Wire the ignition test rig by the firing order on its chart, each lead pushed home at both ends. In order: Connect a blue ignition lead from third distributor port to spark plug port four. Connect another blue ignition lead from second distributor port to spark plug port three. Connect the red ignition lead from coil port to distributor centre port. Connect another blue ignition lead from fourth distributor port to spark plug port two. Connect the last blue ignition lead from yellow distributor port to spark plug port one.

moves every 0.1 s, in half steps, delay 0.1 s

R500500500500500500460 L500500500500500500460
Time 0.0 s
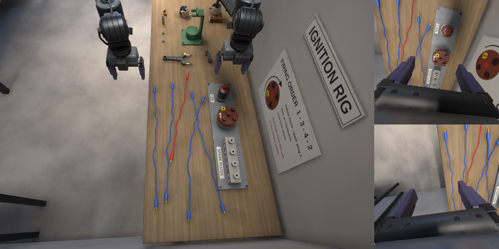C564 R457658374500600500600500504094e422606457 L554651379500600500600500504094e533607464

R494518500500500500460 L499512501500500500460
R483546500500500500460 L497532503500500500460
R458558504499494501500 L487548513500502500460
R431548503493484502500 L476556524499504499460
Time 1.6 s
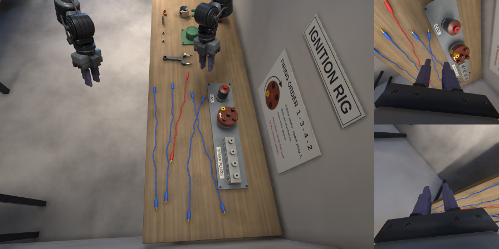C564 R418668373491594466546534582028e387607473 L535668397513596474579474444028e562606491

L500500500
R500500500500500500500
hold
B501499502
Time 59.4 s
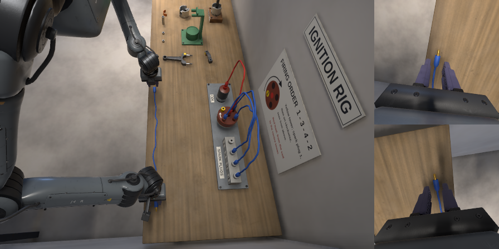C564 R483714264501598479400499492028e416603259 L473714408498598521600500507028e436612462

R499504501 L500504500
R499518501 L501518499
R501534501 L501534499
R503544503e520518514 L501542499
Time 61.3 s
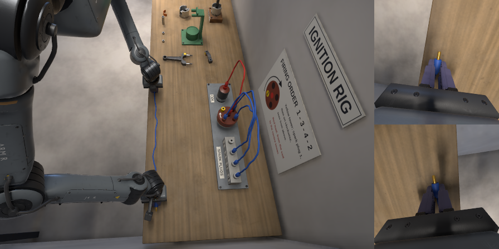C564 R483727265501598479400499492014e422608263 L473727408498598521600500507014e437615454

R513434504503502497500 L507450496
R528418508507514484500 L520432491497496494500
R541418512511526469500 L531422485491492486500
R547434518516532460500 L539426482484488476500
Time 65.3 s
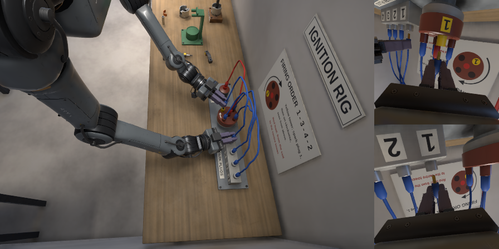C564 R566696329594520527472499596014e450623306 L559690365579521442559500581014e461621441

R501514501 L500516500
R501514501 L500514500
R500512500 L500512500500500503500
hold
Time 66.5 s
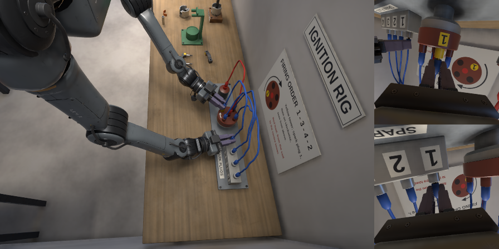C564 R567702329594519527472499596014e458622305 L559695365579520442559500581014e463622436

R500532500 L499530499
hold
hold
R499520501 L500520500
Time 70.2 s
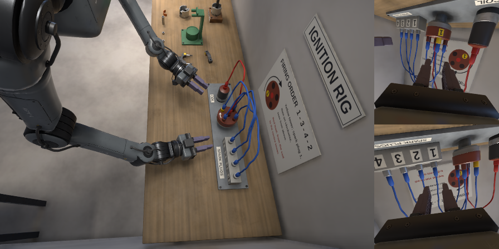C564 R537693321594521527472499596028e424619302 L534687382579522442559501581028e442615458

hold
hold
hold
hold
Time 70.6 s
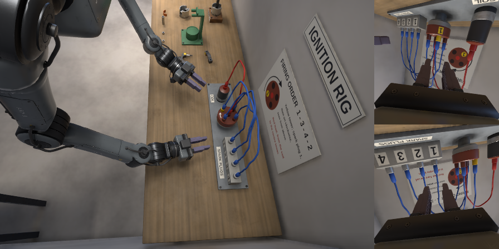C564 R536692320594521527472499596028e420618302 L533686384579521442559500581028e439614460

R499500501
hold
R499500501
hold
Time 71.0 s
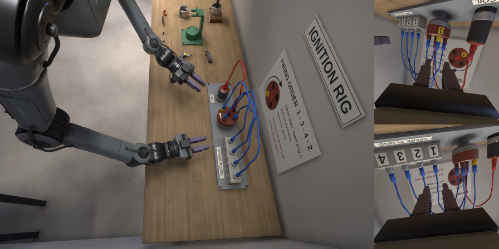C564 R535692320594521527472499596028e420618302 L533686384579521442559501581028e439614460

hold
hold
hold
hold
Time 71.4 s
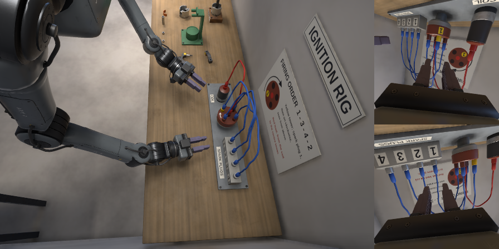C564 R535692320594521527472499596028e420618302 L533686384579521442559501581028e439614460

done
